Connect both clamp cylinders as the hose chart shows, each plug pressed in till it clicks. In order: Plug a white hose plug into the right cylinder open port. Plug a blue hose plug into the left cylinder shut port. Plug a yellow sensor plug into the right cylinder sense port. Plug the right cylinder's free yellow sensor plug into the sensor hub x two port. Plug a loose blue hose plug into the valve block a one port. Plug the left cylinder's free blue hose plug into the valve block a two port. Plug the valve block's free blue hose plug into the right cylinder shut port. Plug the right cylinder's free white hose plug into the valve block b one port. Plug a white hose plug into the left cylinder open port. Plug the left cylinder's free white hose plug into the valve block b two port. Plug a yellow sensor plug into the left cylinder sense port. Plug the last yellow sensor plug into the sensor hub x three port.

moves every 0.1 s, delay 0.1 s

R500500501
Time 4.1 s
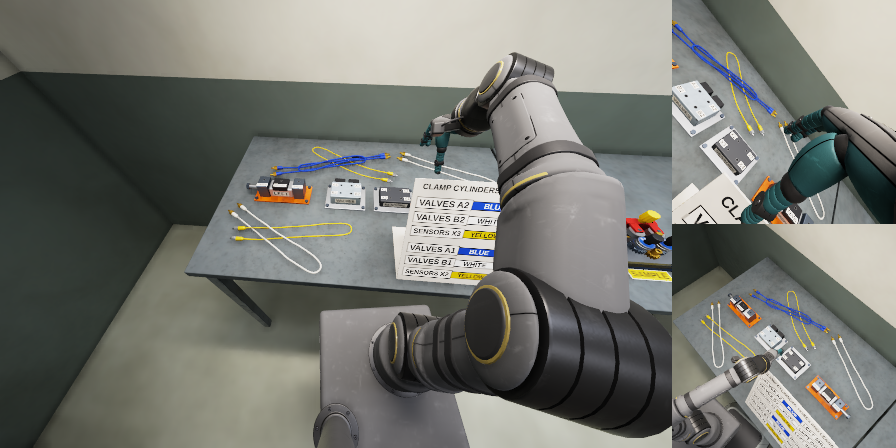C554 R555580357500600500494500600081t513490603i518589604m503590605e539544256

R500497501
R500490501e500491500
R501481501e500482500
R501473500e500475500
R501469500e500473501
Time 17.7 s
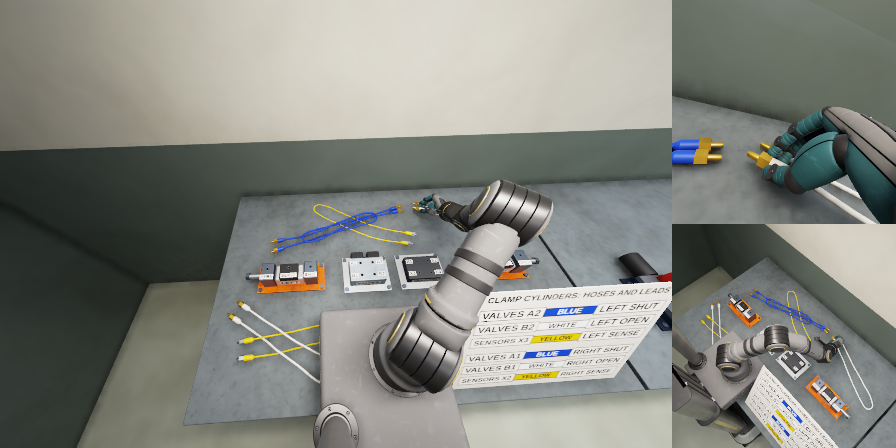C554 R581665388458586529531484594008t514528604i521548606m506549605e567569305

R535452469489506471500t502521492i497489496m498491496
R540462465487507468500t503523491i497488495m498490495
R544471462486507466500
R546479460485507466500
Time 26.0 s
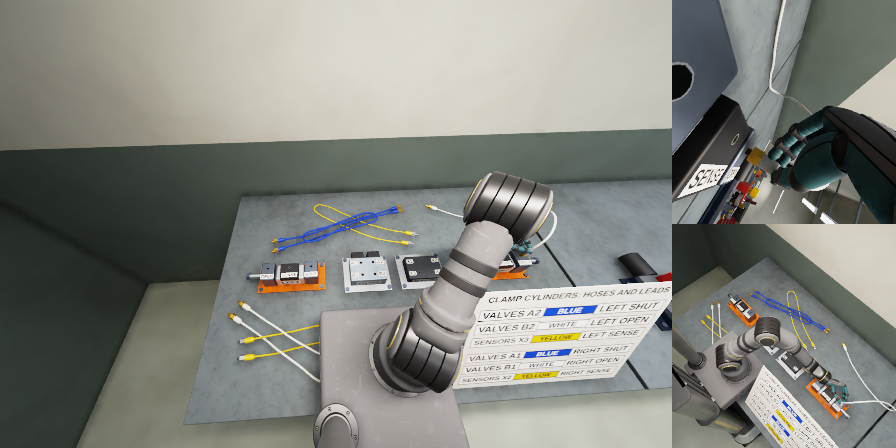C555 R646652331582540459545499589004t504530604i519546605m505547607e563566299

R501511499t509515496i499497499m500489495
R502512499t509509498i500501500m503492496
R502512499
hold
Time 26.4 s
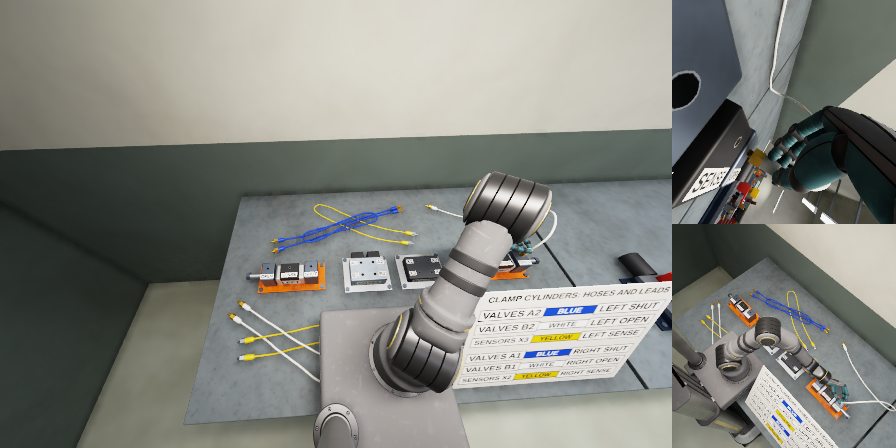C555 R645653331582540459545499589005t503529604i519545604m505548608e563566299

hold
hold
hold
R503503497t504508498m498492497
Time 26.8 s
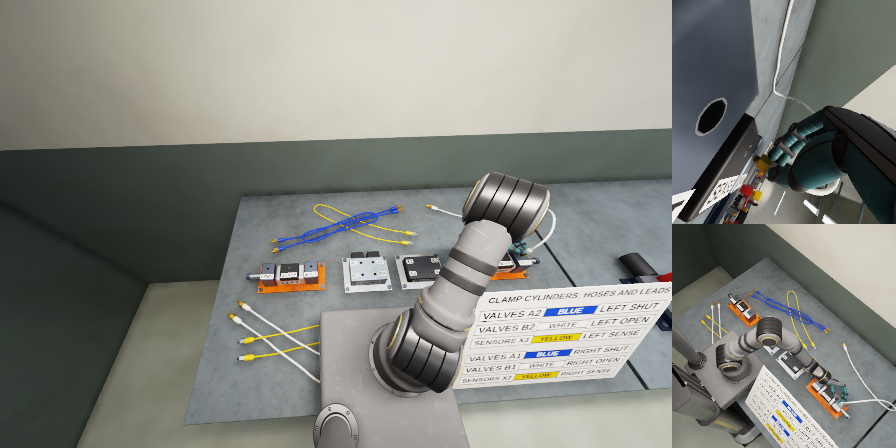C555 R645655331582541459545499589004t508530604i519545604m507547607e563567300

R502502498t502503499m499497499
Rt500499500m501500500
R501500499i500501500m501501500
R501499500t500498500i500502500m500502499
R500498501t500498500i500503500m500502499
R501497501t500495500i500506500m500504499
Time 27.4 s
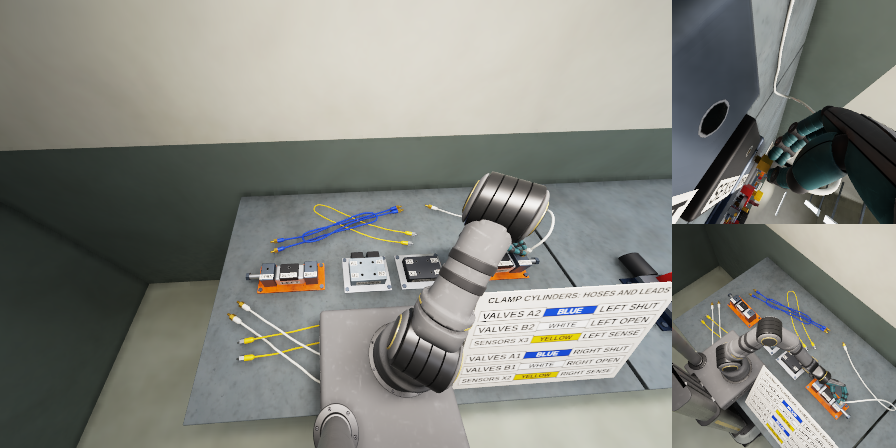C555 R644655331582541459545500589006t508529604i519546604m507549607e563567299

R500497501t502490500i501513501m499511499
Rt503493500m499508499
R500499500t503497500i500506501m499504499
Rt502500500
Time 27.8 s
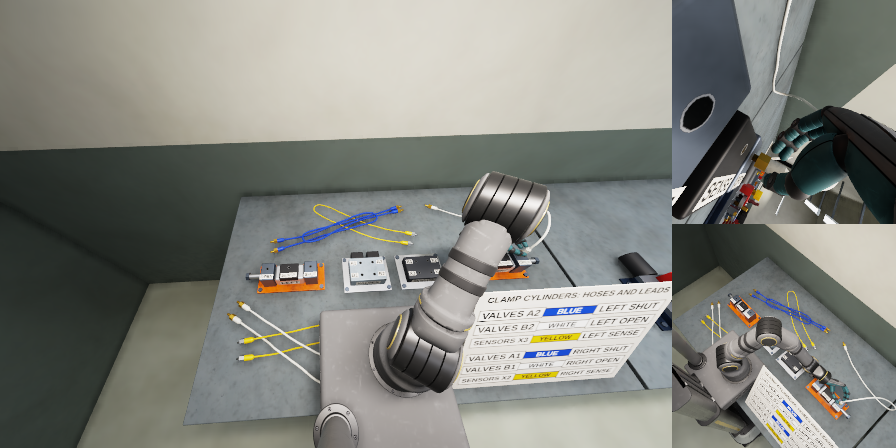C554 R643652336582541459545500589024t510521604i520557604m506558606e561564304

Rm499499500
hold
Rt501500500
R500497500t501501500i500499500
R501491500t501510498i500497499m500495498
R502488499t500502500i500499500m500497500
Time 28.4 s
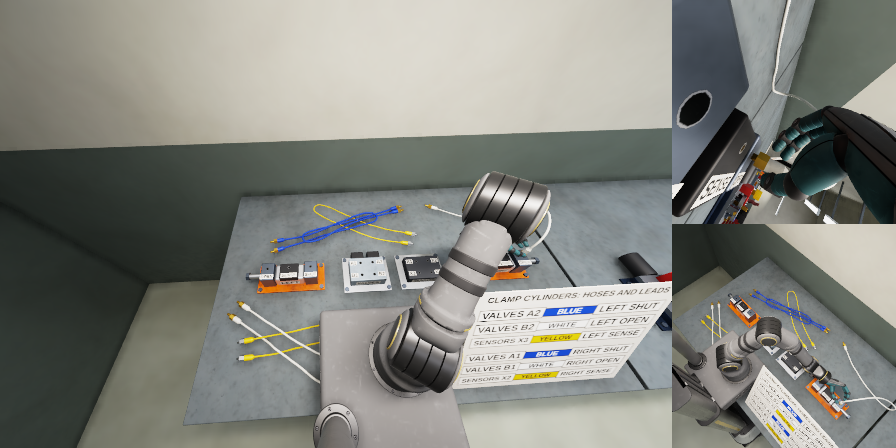C554 R643652336582541459545500589025t512521604i520558605m505558605e561564304

R503488498t501506499i500498500m500497499
R503491498t502517494i499492498m500492497
Rt500498500i500500501m500500501
Rt500505499i500498500m500497500
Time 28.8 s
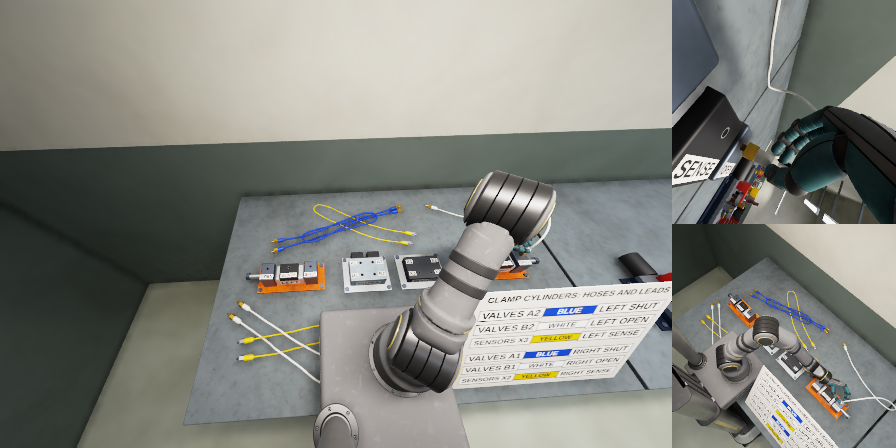C554 R644648335582541459545500589006t514533602i519552604m505551603e560562302

R501499500t499489503i501503501m500505502
Rt499493502
Rm500503501
Rt500502500i500498500m500497500
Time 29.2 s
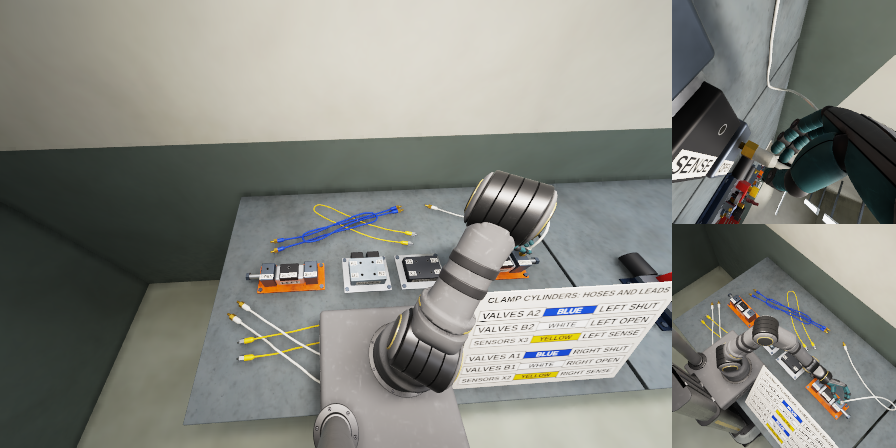C554 R644648335582541459545500589018t512524604i520555605m505555605e560562301

Rt500505500i500496500m500495500
Rm500495500
Rt500504500i500496500m500495500
Rt500504500i500501500m500495500
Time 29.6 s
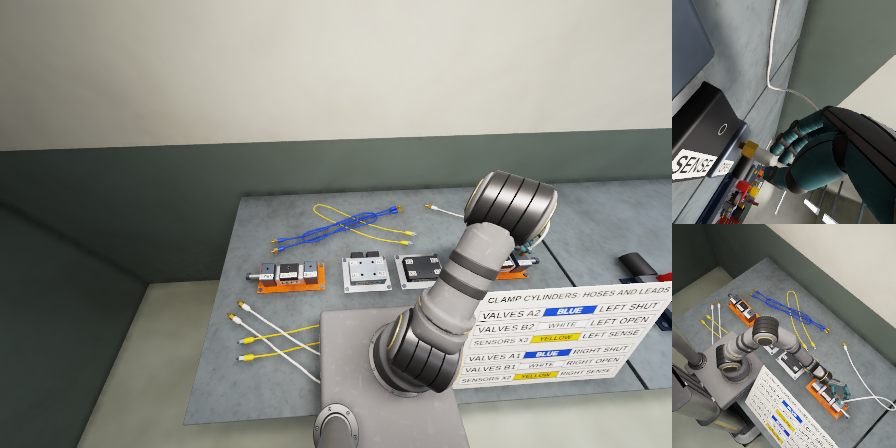C554 R644648335582541459545500589010t512528604i520552605m505550605e560562301

Rt500504500m500494500
Rt500499500m500494500
Rm500493499
Rm500493499
